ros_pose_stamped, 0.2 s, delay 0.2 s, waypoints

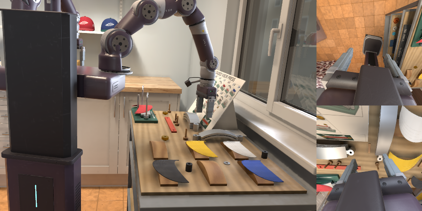R 266 -548 127, 0 0 -100, -88 -47 0, 78. L 393 130 290, 0 0 -100, 0 -100 0, 94. Base. Camera -1018 -489 455, 97 11 -24, 13 -99 6
right_pose: {position: {x: 0.2661, y: -0.5480, z: 0.1268}, orientation: {x: -0.857, y: 0.515, z: 0.000, w: 0.002}}
right_gripper: {position: 0.0781}
left_pose: {position: {x: 0.3929, y: 0.1295, z: 0.2895}, orientation: {x: -1.000, y: 0.000, z: 0.001, w: 0.001}}
left_gripper: {position: 0.0940}
base: {forward: 0.0000, left: 0.0000, turn_left: 0.000}

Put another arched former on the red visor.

right_pose: {position: {x: 0.2277, y: -0.5939, z: 0.1211}, orientation: {x: -0.792, y: 0.611, z: 0.000, w: -0.001}}
left_pose: {position: {x: 0.3922, y: 0.1304, z: 0.2897}, orientation: {x: -1.000, y: 0.000, z: 0.001, w: 0.000}}
